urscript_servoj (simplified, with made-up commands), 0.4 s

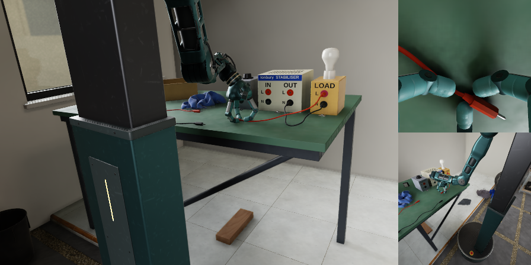R joints -25 17 78 -42 -98 -88, 466 95 -1, 2 -3 -100, -31 95 -3, 23, tips 0 -20 136, 16 9 136, -17 10 136. Torso joints 804. Base. Camera -435 -523 305, 70 65 -30, 66 -74 -8
servoj([-0.4382, 0.3029, 1.3548, -0.7312, -1.7161, -1.5299])
rq_move(216)
set_thumb([0.000, -0.020, 0.136])
set_index([0.016, 0.009, 0.136])
set_middle([-0.017, 0.010, 0.136])
set_torso([0.804])
set_base([0.000, 0.000, 0.0000])

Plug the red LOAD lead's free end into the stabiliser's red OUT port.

servoj([-0.4358, 0.3030, 1.3499, -0.7258, -1.7114, -1.5309])
rq_move(230)
set_thumb([0.000, -0.022, 0.137])
set_index([0.010, 0.005, 0.137])
set_middle([-0.012, 0.007, 0.136])
set_base([0.000, 0.000, 0.0002])
